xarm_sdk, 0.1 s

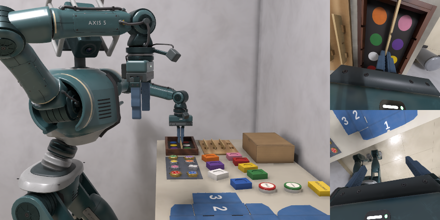R 306 -326 1114, 0 0 -100, 0 -100 0, 110. L 345 447 841, 0 -3 -100, -99 -13 0, 3. Base. Camera 463 -1136 1246, -12 98 -16, 99 12 -1
right.set_servo_cartesian([306.2, -326.5, 1113.6, 180.0, -0.1, 0.1])
right.set_gripper_position(850)
left.set_servo_cartesian([344.7, 447.4, 840.9, 179.8, -1.6, -82.4])
left.set_gripper_position(26)
base.move(0.0, 0.0, 0.0)

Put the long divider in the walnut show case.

left.set_servo_cartesian([345.7, 447.7, 835.9, 179.9, -1.6, -82.4])
left.set_gripper_position(3)
